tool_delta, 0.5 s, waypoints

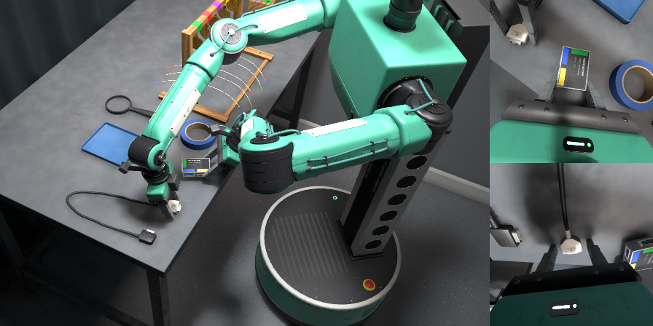R -110 1097 788, 26 97 -3, 10 0 100, 59. L -19 1083 921, -60 80 -4, -6 0 100, 55. Camera 1115, 6 75 66, 100 -8 0

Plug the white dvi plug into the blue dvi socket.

R501500502500500500470 L499500499500500500490
